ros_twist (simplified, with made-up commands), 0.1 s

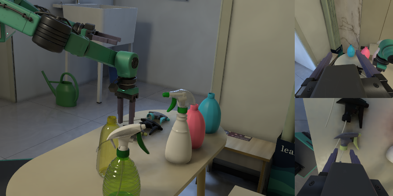R 529 -169 64, 1 1 -100, 65 -76 0, 39. L 517 53 329, 94 -30 -17, -31 -95 0, 80. Camera 325 -1291 533, 23 92 -31, 97 -22 6

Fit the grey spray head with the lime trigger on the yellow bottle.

right_twist: {linear: {x: -0.001, y: 0.003, z: -0.090}, angular: {x: 0.01, y: -0.03, z: 0.04}}
right_gripper: {position: 0.039}
left_twist: {linear: {x: 0.000, y: 0.000, z: 0.000}, angular: {x: 0.00, y: 0.00, z: 0.00}}
left_gripper: {position: 0.080}
